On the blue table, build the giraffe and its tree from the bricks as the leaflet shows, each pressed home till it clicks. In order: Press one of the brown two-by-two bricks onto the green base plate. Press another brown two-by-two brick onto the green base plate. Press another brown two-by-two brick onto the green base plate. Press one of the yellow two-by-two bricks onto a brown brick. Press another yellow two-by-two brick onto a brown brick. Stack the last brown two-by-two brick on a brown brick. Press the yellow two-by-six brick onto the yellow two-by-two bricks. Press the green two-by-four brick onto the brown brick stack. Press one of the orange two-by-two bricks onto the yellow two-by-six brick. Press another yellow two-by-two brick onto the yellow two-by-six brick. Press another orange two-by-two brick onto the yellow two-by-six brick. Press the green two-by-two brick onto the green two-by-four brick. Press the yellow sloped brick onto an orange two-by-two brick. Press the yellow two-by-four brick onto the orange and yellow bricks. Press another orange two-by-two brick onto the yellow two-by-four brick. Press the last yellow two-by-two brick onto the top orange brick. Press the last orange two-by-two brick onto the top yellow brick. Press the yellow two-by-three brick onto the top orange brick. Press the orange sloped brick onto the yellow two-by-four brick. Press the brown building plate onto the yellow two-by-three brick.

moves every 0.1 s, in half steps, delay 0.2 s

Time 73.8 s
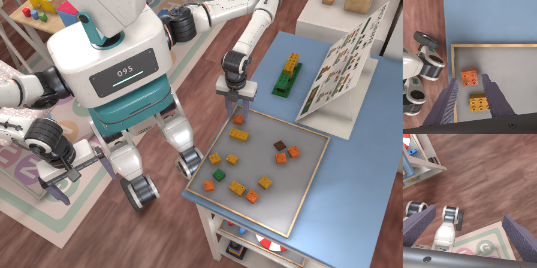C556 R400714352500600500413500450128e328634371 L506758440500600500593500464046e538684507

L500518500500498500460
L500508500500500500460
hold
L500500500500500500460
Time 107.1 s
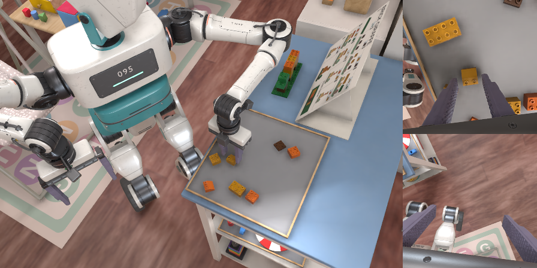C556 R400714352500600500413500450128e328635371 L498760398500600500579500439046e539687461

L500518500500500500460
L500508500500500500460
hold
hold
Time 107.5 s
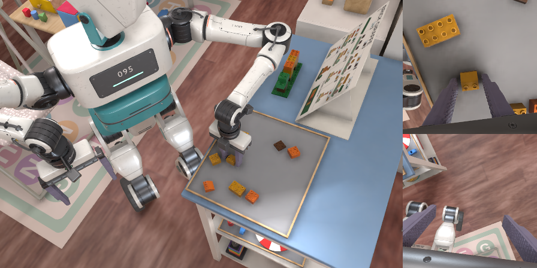C556 R400714352500600500413500450128e328635371 L498765398500600500579500439046e539690461

L500500500500500500469
hold
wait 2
L501486502
L505470507
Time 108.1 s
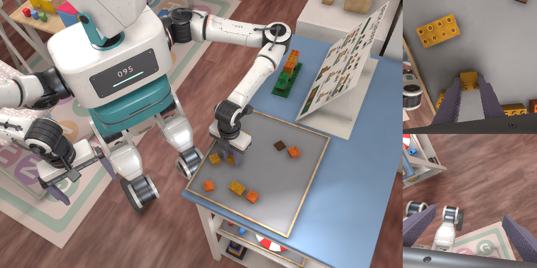C556 R400714352500600500413500450128e328635371 L498765398500600500579500439030e539690461

L516452526500498500500
L534446552500496500500
L550456580500496500500
L561472597500496500500
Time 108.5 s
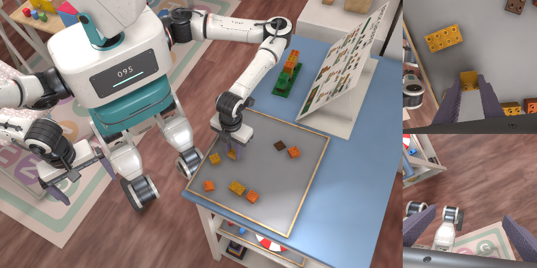C556 R400714352500600500413500450128e328635371 L501757402500600500580500440030e540687464

L563480605503494501500
L565480604503494501500
L565482604502494499500
L568482605502494499500
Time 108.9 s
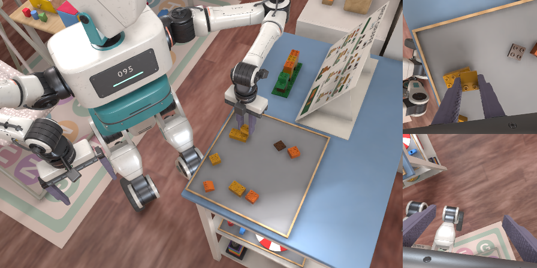C556 R400714353500600500413500450128e328635371 L514751423500600499582500443030e542685490

L566482606502496499500
L566482606502496499500
Re502500499 L566480606502494499500e439508595
L566480606502494499500e436512583
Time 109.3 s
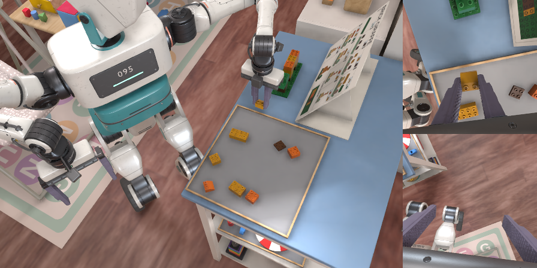C556 R400714352500600500413500450128e328635371 L528747446500600499584500446030e533684518

L565482604502494499500e438514569
L565482604502494499500
L567482603502494499500
L568482605502494499500
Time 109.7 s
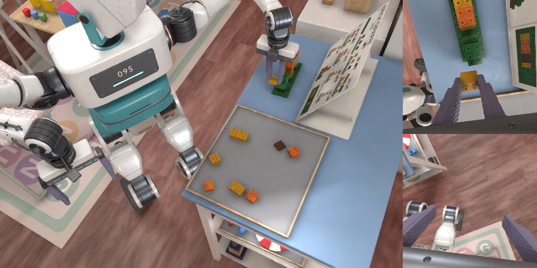C556 R400714352500600500413500450128e328635371 L542742469500600499586500450030e519687537

L565482604502496499500e463486528
Re500500500 L562484601502496499500e468468522
L554494585503496497500e478472515
L544508563503496497500e489484506
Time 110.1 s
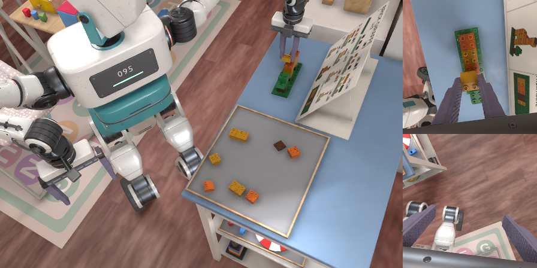C556 R400714352500600500413500450128e328635371 L557738491499600499588500453030e508686546

L526522537e493498505
L512528515
L503522503
L500512500500500500500
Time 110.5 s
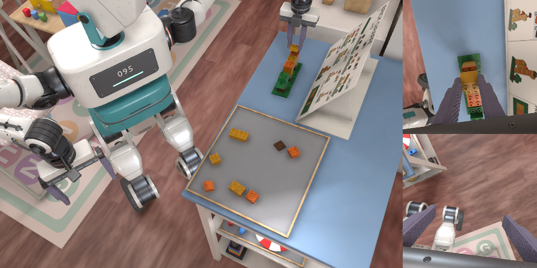C556 R400714352500600500413500450128e328635371 L564741503500600500589500455030e505682548

hold
hold
hold
L499506498
L499510498
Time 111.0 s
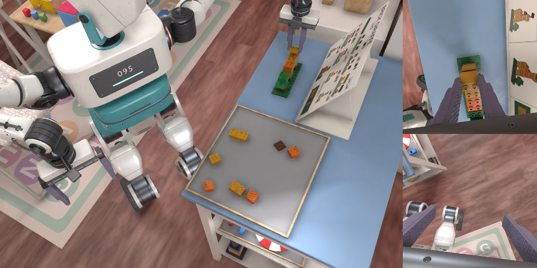C556 R400714352500600500413500450128e328635371 L565743504500600500589500455030e505683549

L500512500
L501512502
L501514502
L498518501
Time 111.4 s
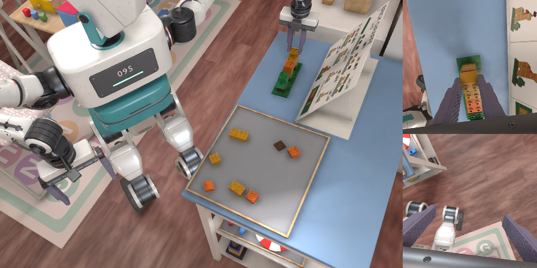C556 R400714352500600500413500450128e328635371 L565745503500600500589500455030e505683549

L498516501501500502500
hold
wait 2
L500508500
L500502500500500500516
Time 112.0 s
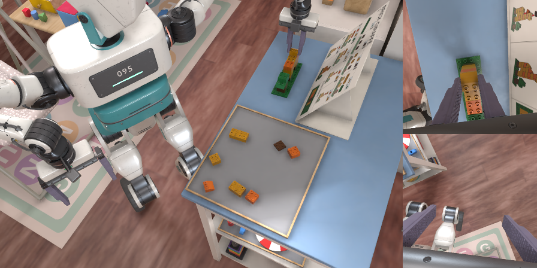C556 R400714352500600500413500450128e328635371 L564746503500600500589500455030e504682549

hold
hold
hold
hold
hold
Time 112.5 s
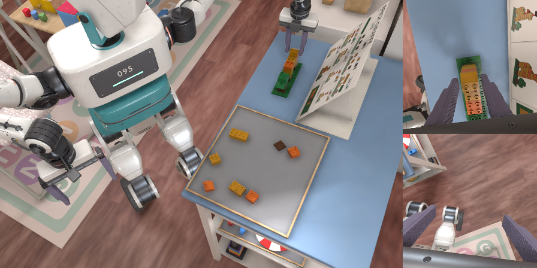C556 R400714352500600500413500450128e328635371 L564746504500600500589500455046e504682549

L500496500
L500484500
L496472495500502500500
L484464478500512500500
L470466458500524500500e509506495
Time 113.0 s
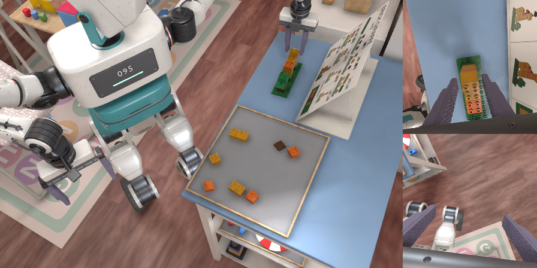C556 R400714352500600500413500450128e328635371 L564745504500600500589500455046e504682549

L453486434501536502500
L439510414501546502500
L429522404500552500500
L428526403500554500500e535504474
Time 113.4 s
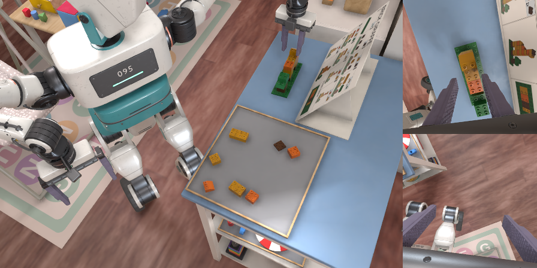C556 R400714353500600500413500450128e328635371 L558739495500600500581500441046e506683548

L428526403498554501500e545508465
L428526401499554503500
L428526401499554503500
L428526401498554501500
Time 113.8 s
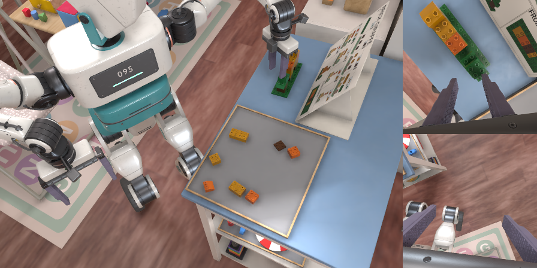C556 R400714352500600500413500450128e328635371 L543744474501600501551500414046e513683542

L428526401498554501500
L428526403498554501500
L428526403499554503500
L430526402498554501500
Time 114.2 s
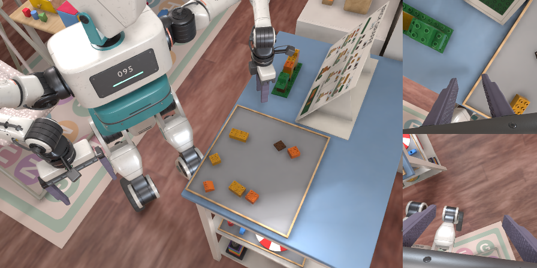C556 R400714353500600500413500450128e328635371 L527750452501600500512500401046e528683527

L436524411498548501500e541512379
L445520424500542500500e526508390
L461512446498530501500e513508423
Re501496502 L476508468498518501500e506510457
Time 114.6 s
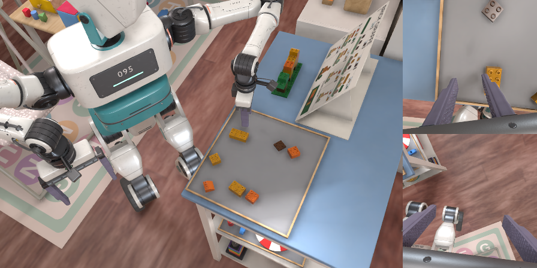C556 R400714352500600500413500450128e328635371 L512755431500600500472500404046e540687501

L488502485498508501500
hold
hold
hold
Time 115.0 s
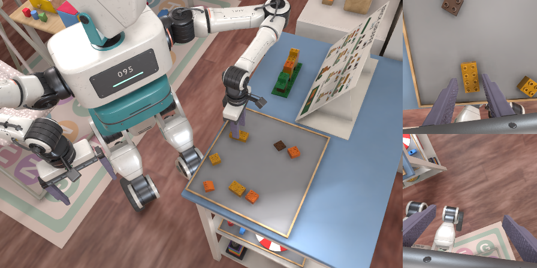C556 R400713352500600500413500450128e328635372 L506757423500600500457500410046e542688489

L500516500
L500530500
L500532500
L502528499500500500460
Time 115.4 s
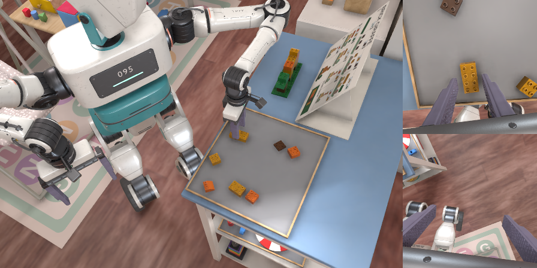C556 R400714353500600500413500450128e328635371 L505758423500600500457500410046e542689489

L500518500500500500460
L500508500500500500460
hold
hold
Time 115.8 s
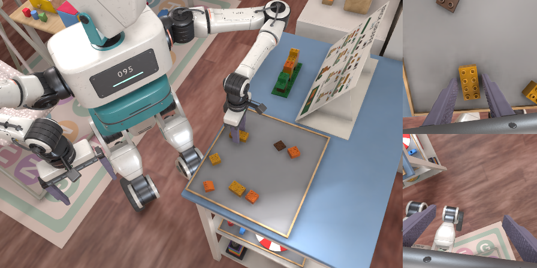C556 R400714352500600500413500450128e328635371 L506764423500600500457500410046e542691489

L500500500500500500490
L500500500500500500490
L500500500500500500490
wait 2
L501486502
L501470504500498500500
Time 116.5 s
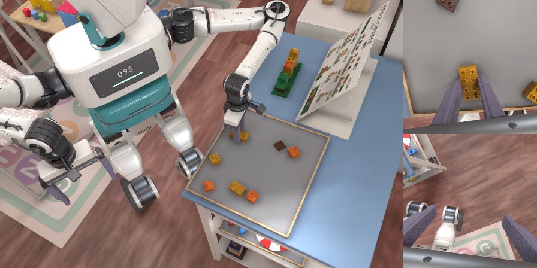C556 R400714352500600500413500450128e328635371 L506765423500600500457500410030e542691489

L512452517500490500500
L527438533500478500500
L547444559500462500500
L561460580500448500500
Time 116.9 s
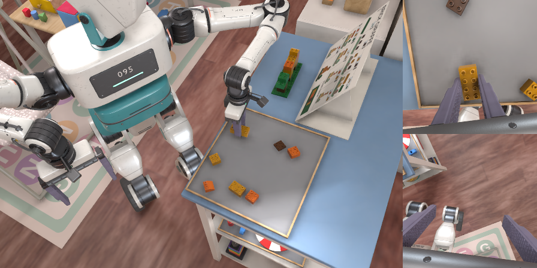C556 R400714352500600500413500450128e328635371 L507757426500600500462500407030e541689491

L569472590501442502500
L572476593503442501500
L572478593502440499500
L570478594502440499500e440494588
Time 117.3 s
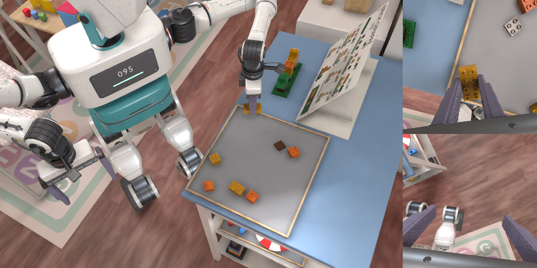C556 R400714353500600500413500450128e328635371 L521748443499600499500499400030e535685514

L570478594502442499500e440502575
L571478591502442499500e443500561
L571478591502440499500e448500551
L571478591502440499500e454500542
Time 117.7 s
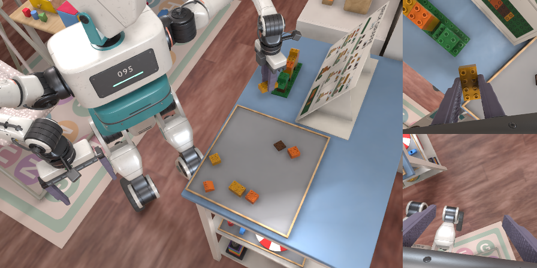C556 R400714352500600500413500450128e328635371 L536743463499600499544499410030e522684535

L569478590502444499500e462500531
L564480583502446499500e473498520
L552494568502456499500e483502512
L539510548501470497500e486498509
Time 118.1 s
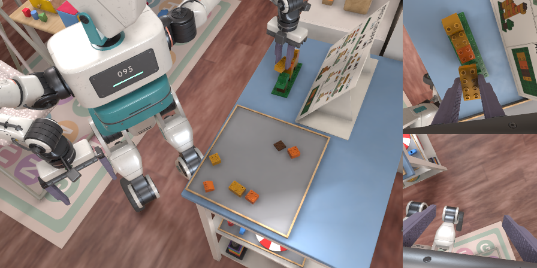C556 R400714353500600500413500450128e328635371 L552738483499600499578500438030e511684544

L522524526501484497500e493500505
L510528509501494497500e495502504
L503520501e498500501
L500510500500500500500
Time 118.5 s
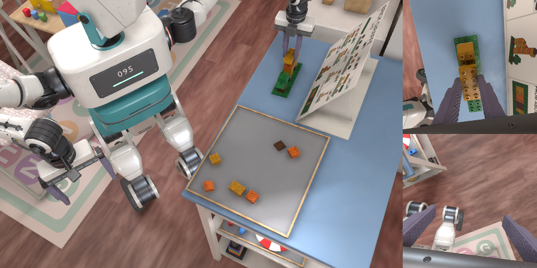C556 R400714353500600500413500450128e328635371 L559741492500600500589500455030e508684546

hold
hold
hold
L502502506
L503504509
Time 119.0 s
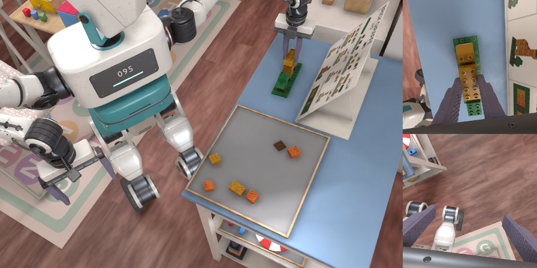C556 R400714352500600500413500450128e328635371 L559743492500600500589500455030e508684547

L503506508
L501506504
L501508502
L501512502
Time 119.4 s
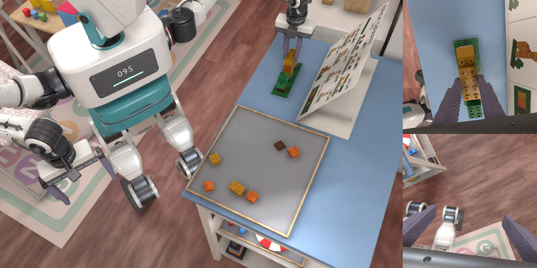C556 R400714353500600500413500450128e328635371 L559744493500600500589500455030e507684547

L500512500
L500516500
L498522501501500502500
L498526501
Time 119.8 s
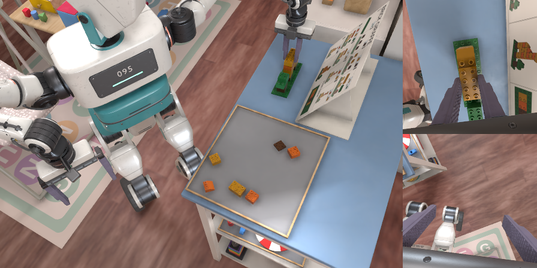C556 R400714352500600500413500450128e328634371 L559745493501600500589499455030e507683547

hold
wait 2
L498512501
L500504500501500502516
L500502500
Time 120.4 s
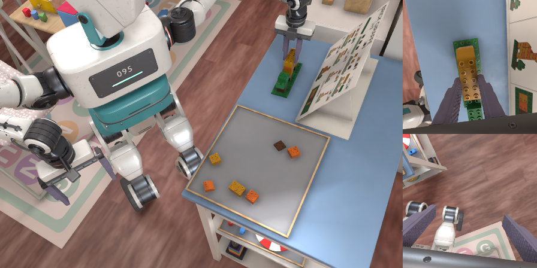C556 R400714352500600500413500450128e329635371 L559746493500600500589500455030e507683547

L500500500500500500500
hold
L500498500
L499488498
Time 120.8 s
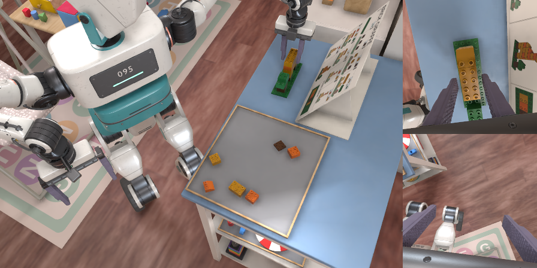C556 R400714352500600500413500450128e328635371 L559746493500600500589500455046e507683547

L498474494500502500500
L498466477500506500500
L497466456500510500500
L495484427500518500500e545506467
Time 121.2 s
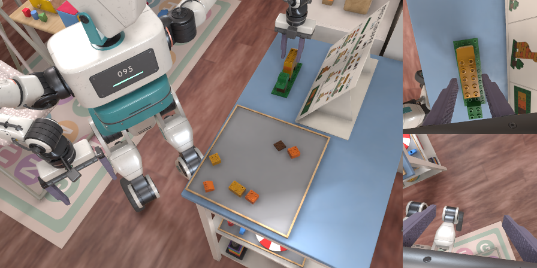C556 R400714352500600500413500450128e328635371 L559743493500600500589500455046e507683547

L491506403500524500500
L490520391500526500500
L489526387500528500500
L489528387498528501500
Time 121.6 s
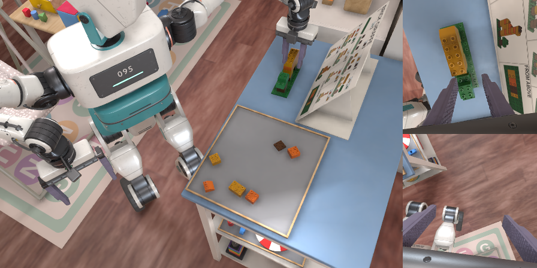C556 R400714353500600500413500450128e328635371 L558740478500600500583500444046e516683540

L489526387498528501500
L491526386500528500500
L491526386500528500500
L489526389498528501500
